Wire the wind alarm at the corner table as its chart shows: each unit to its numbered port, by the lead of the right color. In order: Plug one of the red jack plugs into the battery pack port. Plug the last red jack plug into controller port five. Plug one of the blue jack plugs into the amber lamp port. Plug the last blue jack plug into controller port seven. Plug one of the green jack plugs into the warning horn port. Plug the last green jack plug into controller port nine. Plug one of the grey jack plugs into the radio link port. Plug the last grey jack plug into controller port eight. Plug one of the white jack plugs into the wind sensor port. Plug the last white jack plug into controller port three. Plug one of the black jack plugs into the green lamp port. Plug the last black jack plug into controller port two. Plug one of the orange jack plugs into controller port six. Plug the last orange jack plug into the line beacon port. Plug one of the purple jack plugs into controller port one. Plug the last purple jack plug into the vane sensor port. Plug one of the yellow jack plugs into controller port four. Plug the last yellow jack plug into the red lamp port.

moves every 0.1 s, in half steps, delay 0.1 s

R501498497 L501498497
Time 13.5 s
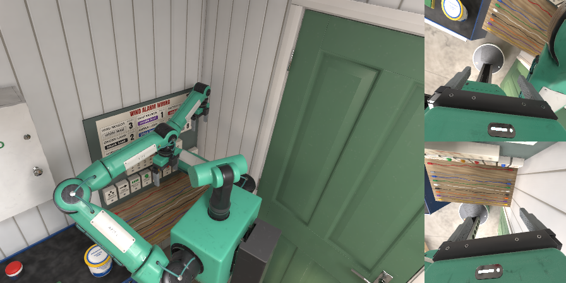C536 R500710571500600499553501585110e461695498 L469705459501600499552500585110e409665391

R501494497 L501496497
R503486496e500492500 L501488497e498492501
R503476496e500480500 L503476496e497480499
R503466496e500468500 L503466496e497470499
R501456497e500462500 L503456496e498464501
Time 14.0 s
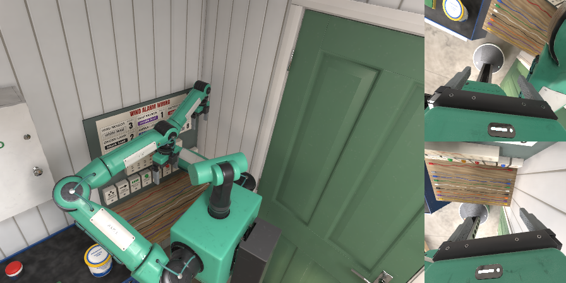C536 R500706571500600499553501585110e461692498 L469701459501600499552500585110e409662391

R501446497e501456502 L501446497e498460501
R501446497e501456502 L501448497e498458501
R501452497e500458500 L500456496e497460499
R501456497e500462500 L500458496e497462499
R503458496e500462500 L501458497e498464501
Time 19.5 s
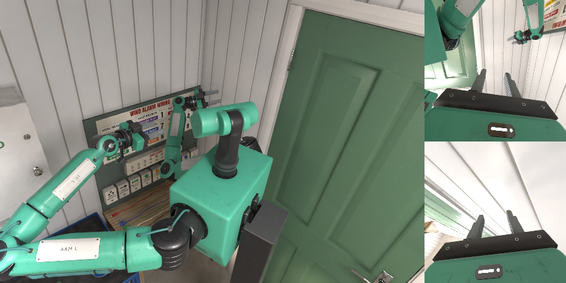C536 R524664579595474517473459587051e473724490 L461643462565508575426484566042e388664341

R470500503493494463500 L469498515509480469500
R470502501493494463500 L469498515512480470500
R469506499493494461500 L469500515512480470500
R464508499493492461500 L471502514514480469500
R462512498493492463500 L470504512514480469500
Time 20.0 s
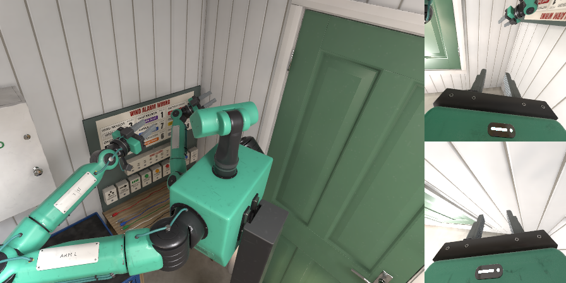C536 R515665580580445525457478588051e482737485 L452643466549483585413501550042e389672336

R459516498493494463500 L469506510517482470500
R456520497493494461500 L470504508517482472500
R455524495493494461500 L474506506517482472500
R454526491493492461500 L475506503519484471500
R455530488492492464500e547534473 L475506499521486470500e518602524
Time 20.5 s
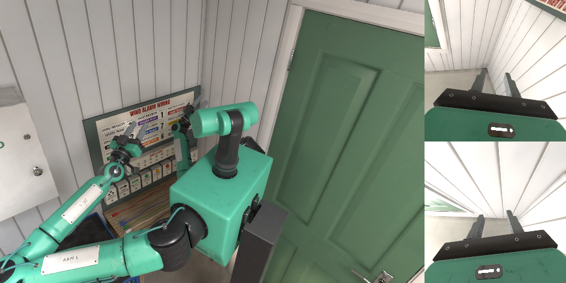C536 R503671579555423534448500585051e495750479 L443645468527460588409519537042e390685338

R452536488492494464500e546532471 L475506494522486472500e525604524
R451540486493494463500e552532475 L477508489522486472500
R450542484493492461500e566536480 L479508488524486471500
R451546481493492461500e568534481 L480510485524486471500
R452550479493494461500e563528479 L481510483524486471500
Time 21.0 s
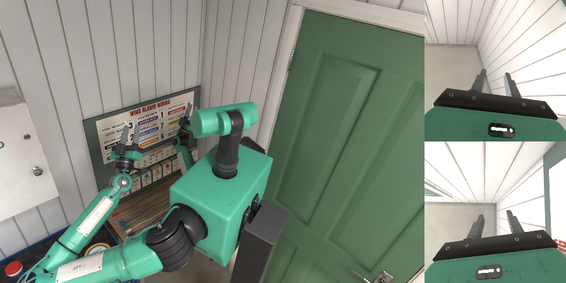C536 R489681575524413543447525581051e510759472 L436648466502439579412537531042e396709343

R453554476493494461500 L479512479524488471500
R455554475492492464500 L480514476525488473500
R457560474492492464500 L479516475525488473500
R456564472493494461500 L481518474525488473500e547564520
R458566469493494461500 L482520471525490473500e546556518
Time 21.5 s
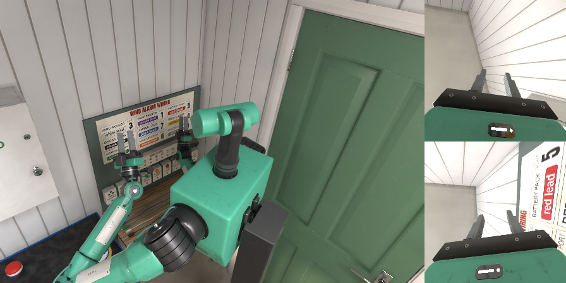C536 R476696569491414550455548575051e526766465 L430652460476426563420552531042e408730349

R462566467493492463500 L482524471525490473500e550554516
R463568464493492463500 L480528467526490470500e552554517
R468570465493492461500 L482528467526488472500e552550517
R469572464491494462500 L482530467525488473500e552546517
R472572460493494461500 L484534468525490473500e552542517
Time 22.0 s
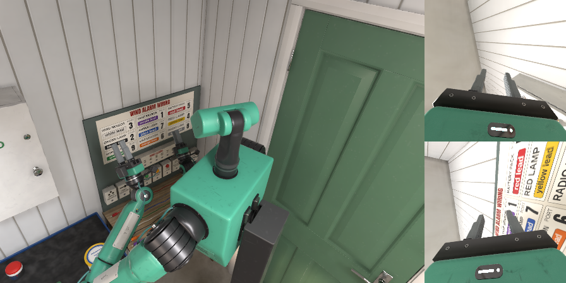C536 R466715560459426554470566569051e543768458 L424659452451423542432563537042e421745353

R474572459493492463500 L484540466526490472500e552540515
R478570459493492463500 L484542466526490472500
R479570461493494461500 L484544468525490473500
R482568462493494461500 L487548468525488473500
R486564462493494463500 L488552470525488473500
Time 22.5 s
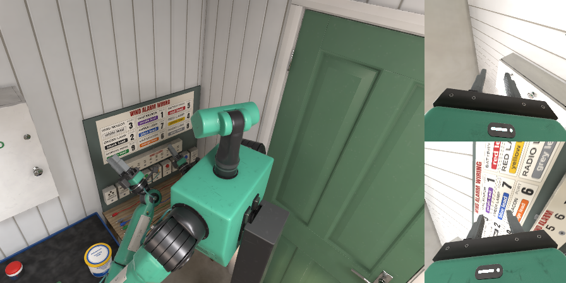C536 R459734550434449555492578563051e559768454 L420671444430431520445570546042e435755356

R486564462493494461500 L488556470526490472500
R488560466493496461500 L489558472526490472500e551522513
R490554469493496461500 L488562475526490472500e547520515
R490548474493496461500 L487566477526490472500e550520516
R490542480493498461500 L487572482527490474500e552518515
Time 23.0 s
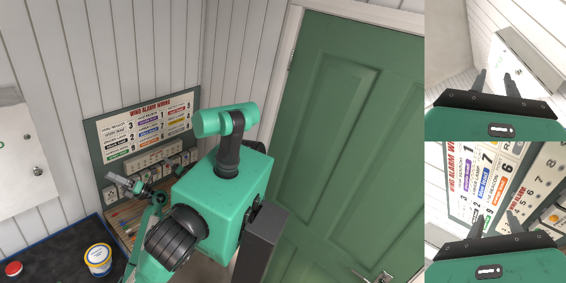C536 R455750542419478555518580557051e573766455 L416687436414450498458569558042e449762359

R491534486491498462500 L487576486525490474500e549514514
R489528490491498462500 L487578486527490474500e548514512
R483522497489498463500 L485584487526490472500e546512513
R479520499489500463500 L487590491527490474500
R475526499487498464500e494492594 L486592493527490474500
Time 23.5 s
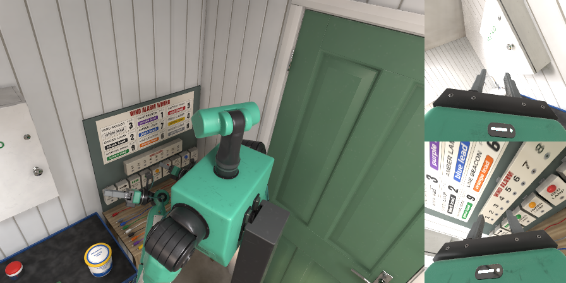C536 R451758540417512554544574551051e581764469 L412708433405474480468562571042e462766362

R471532494485494465500e484490596 L486596493527490474500
R468542489486492462500e473490586 L488600493528490475500
R466552481486492462500e462494569 L489602492528488475500e574508516
R467560478487490464500 L493604490528488475500e581506521
R471566476490490465500 L499606489528486475500e561504515
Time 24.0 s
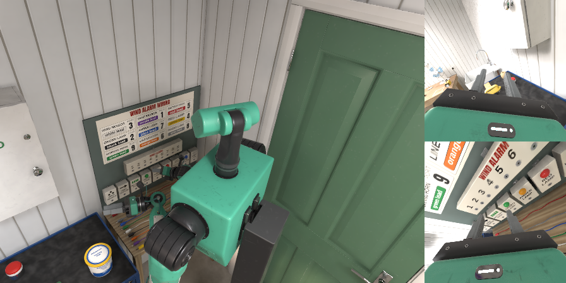C536 R443770537424545547564562545051e575763490 L409735432406503467472549583042e476768366

R475570476492490464500 L503608488526486476500
R481568478492490464500 L505606487527484478500
R488556484494492469500 L507588486523486482500
R497540488496494478500 L508562489515490486500
R501520493498498487500 L505532493507494492500
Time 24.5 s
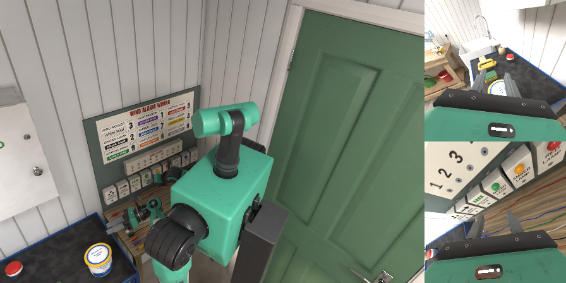C536 R437788533438569538577544547051e564762499 L410761430413527458469535588042e489768368

hold
hold
hold
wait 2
R500496496 L502496495
hold
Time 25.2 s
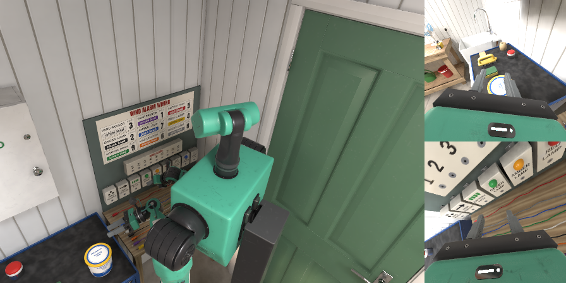C536 R437789533440571537578541548051e562762500 L410763429415530457468534588042e491768369

hold
hold
B500500499
B502500493
B505500481
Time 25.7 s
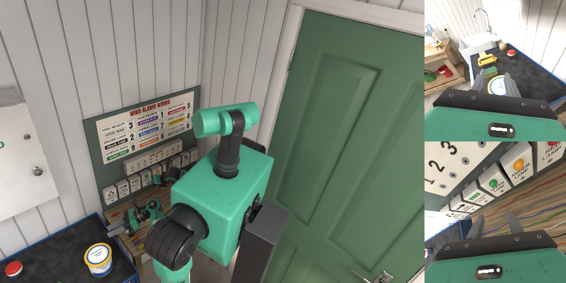C536 R437789533440571537578541547051e562762499 L410763429415530458468534588042e491768369

R501498497 B508500467
B511499454
B514498443
B516498435
B518499428
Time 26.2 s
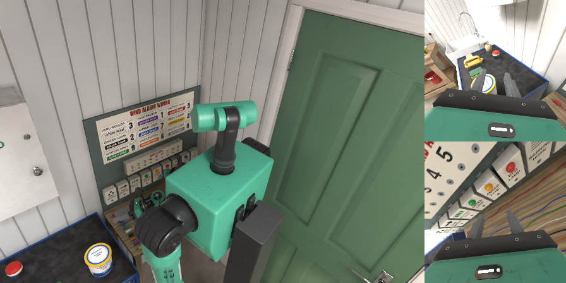C536 R455789549447571546584541535051e571762498 L411763452409530471482534592042e483768378

B518499425
B519498424
B518498426
B517498430
B515498438
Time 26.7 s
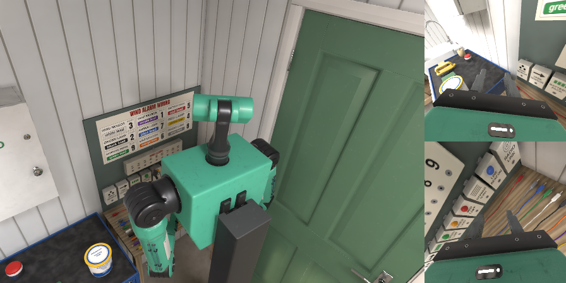C536 R490789572461571559591541510051e588762491 L422763489405530497508534594042e472768399

B513499448
B510500460
B506500474
B503500487
hold
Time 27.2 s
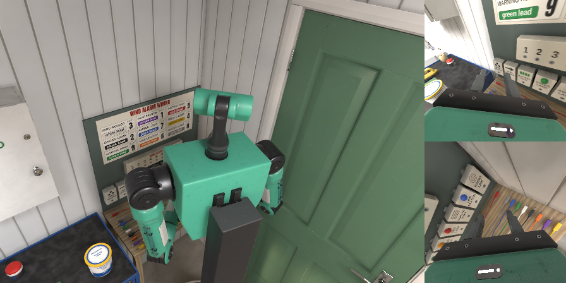C536 R512789580470571564591541497051e598762484 L433763509405530511522534591042e467768413

hold
hold
hold
R496498497 L498500496 B500500499
R490498494500498500500 L494498487500498500500 B502499497
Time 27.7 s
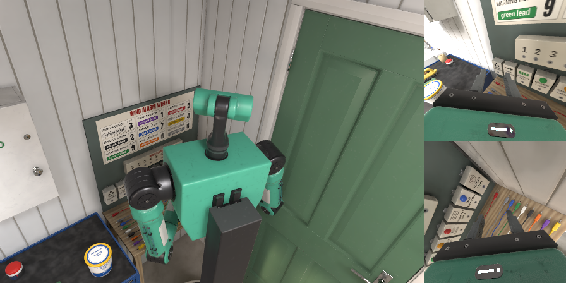C536 R513789580470571564591541496051e598762483 L433763509405530512522534591042e467768414

R482498486500496500500 L489498477500496500500 B504498493
R473498482500496500500 L484500470500496500500 B506498488
R466500481500494500500 L481500465500494500500 B507497484
R460498477500492500500 L477498458500492500500 B509496482
R457498474500492500500 L477498451500492500500 B510496480
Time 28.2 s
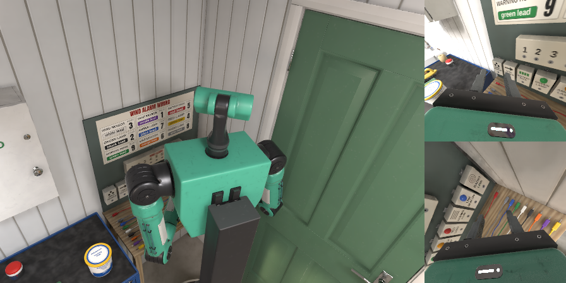C536 R513789580470571564591541496051e598763483 L433763509405530512522534591042e466769414

R454498473500492500500 L476498449500492500500 B510496479
R454498473500492500500 L474500450500492500500 B510496479
R457496474500492500500 L478498453501492502500 B510496481
R462498476500492500500e487502504 L480498459500492500500 B509496483
R469498482e491502504 L482500467500494500500 B507497485
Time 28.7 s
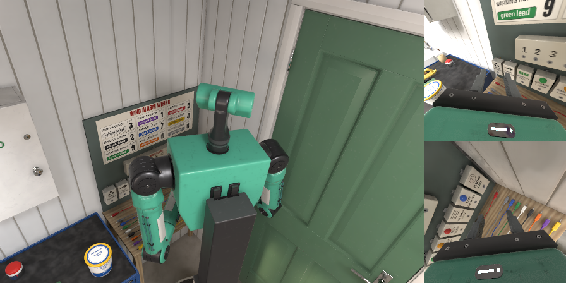C536 R512789580471571564591541496051e596765482 L433763509405530512523534591042e463768415

R478498486500496500500e492502502 L487500473500496500500 B505498489
R486498489 L493498481 B503499493
hold
hold
R499498498 L499500498
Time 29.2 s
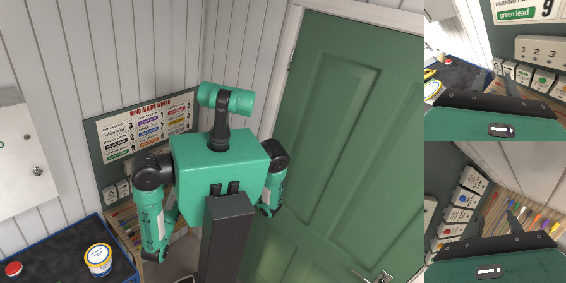C536 R513789580471571564591541496051e597765482 L433763509405530512523534591042e462768415

hold
hold
hold
R497506504503498496500 L489514492505496496500e521498492
R493514512503494492500 L478530486508490489500e538494486
R489522523503492488500 L465550483510486484500e529496486
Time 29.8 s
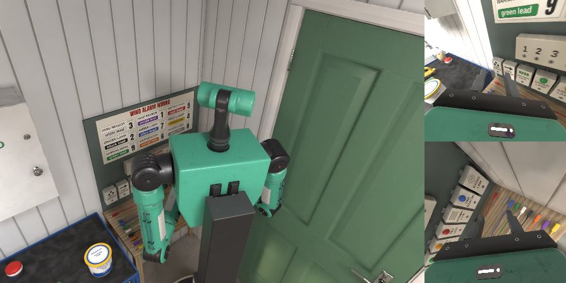C536 R512790581471571564592539497051e596765483 L431765508406532511522532592042e464768414

R488530530504492485500 L456564486514484482500
R483540539503494483500 L446578484515484480500
R481544544502492481500 L440582482516484479500
R480546547503492483500 L439584483516484479500
R481548549505492482500 L440584482516482477500
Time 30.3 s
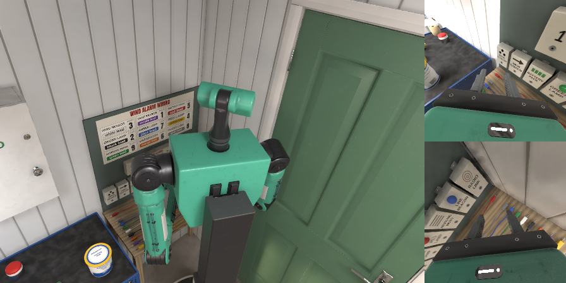C536 R508800591478573564597525505051e591764492 L418784505412547503512517598042e466767411

R481550549505492482500 L443584483516482477500e485502501
R481550549503492483500 L441584484516484479500
R479548548503492483500 L441582484516484479500
R479546548503492483500 L440582486516484477500
R479542543503494483500 L443580496516484477500
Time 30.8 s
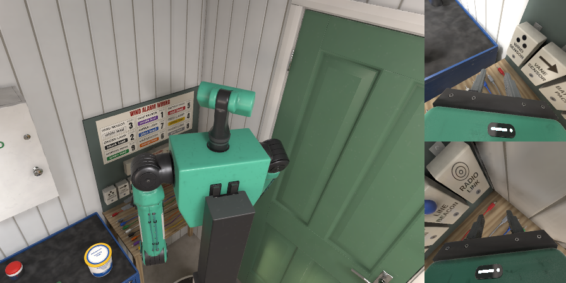C536 R502814605485574565599509513051e579760503 L402807501423564497497502600042e463768411

R479540539502494486500 L443578505515484480500
R482532533502496490500 L449566513511488486500e469504537
R486526527 L458550518506494490500e466504536
R488518517 L468536517504498494500e473502531
R493512512 L477524513
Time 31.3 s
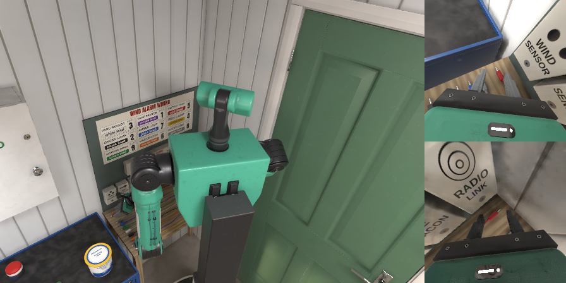C536 R497824615489574566599500516051e565755513 L388825504433574496486493599042e456769419

R496506506 L490510507
hold
L502498499
R503498496
hold
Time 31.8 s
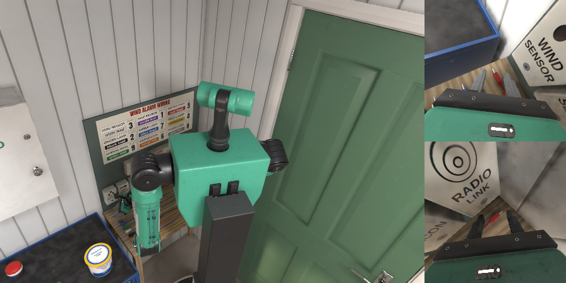C536 R496825616489574566599500516051e562753514 L386828505433574496486493599042e454769422

hold
R502498499 L504498498
R504498500
L504498498
hold
hold
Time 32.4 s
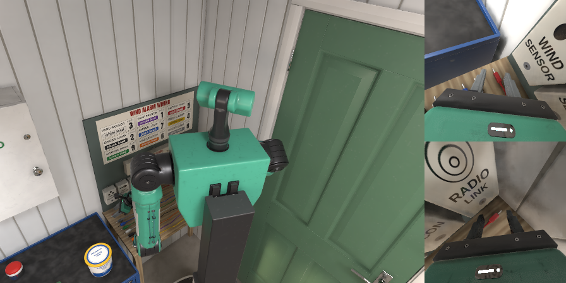C536 R496825616489574566599500516051e562753514 L386828505433574496486493599042e454769422

R497510504 L497508504
R494522510 L493518508
R494530510 L493526508
R496530506 L495528504
R501522502 L498520501
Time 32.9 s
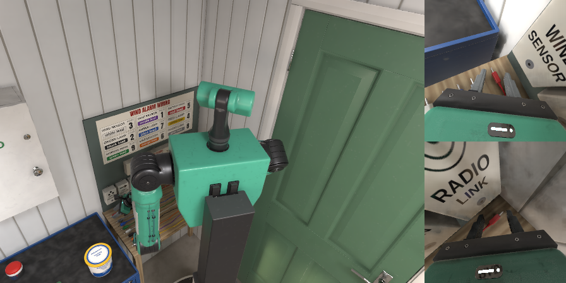C536 R495831618489574566599500516051e557751517 L385832507433574496486493599042e453769424

R502508499 L500510500
R503502496
R501498497500500500497
R505498496
R508498494500502500496 L502498499500500500460
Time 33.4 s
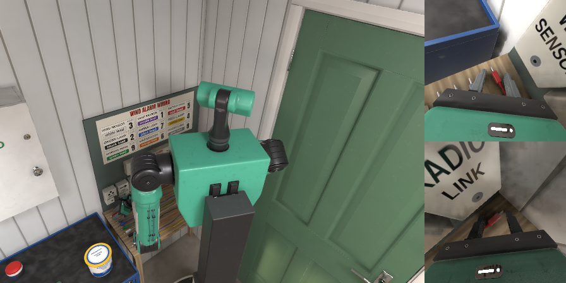C536 R495833618489574566599500516048e554749518 L385835507433574496486493599042e453769425

R514498491500504500500 L502498499500500500460
R517498490500506500496 L502498499501500502464
R519498489500506500500
R516498488501506502497 L501500497500500500500
R513498489
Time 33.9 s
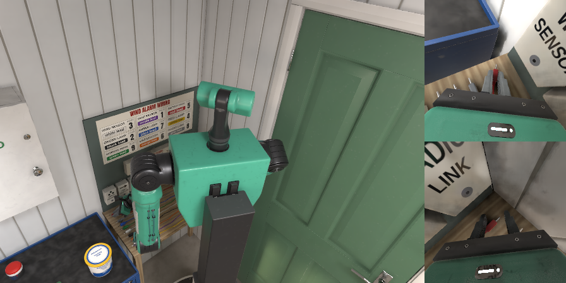C536 R499833616492574566599500512037e557751516 L385834507433574496486493599012e453769425

R510498493500504500500
hold
R505500496
hold
hold
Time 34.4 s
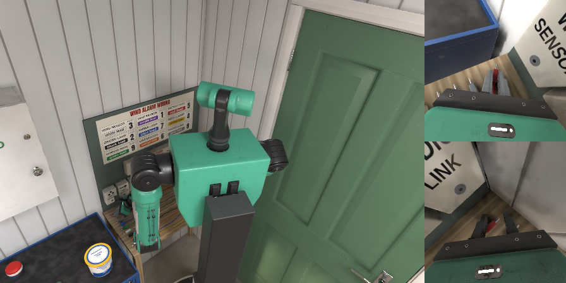C536 R500833615493574567600501510038e559753514 L385834507433574496486493599012e453769425

R501498497502514499500
R499496494500528500500 L504498498
R494496487501536502500 L505496497
R494496483501538502500 L510494497
R493496481501538502500 L513490498
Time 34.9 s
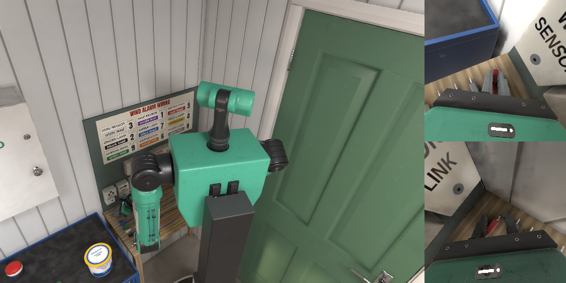C536 R500833614506574567599502490038e553752513 L386834507433574496486493599012e453769425

R493496481501536502500 L513488500
R497496484501526502500 L514488502
R498496487500514500500 L513488500
R501498493500506500500 L513490498
L510492497
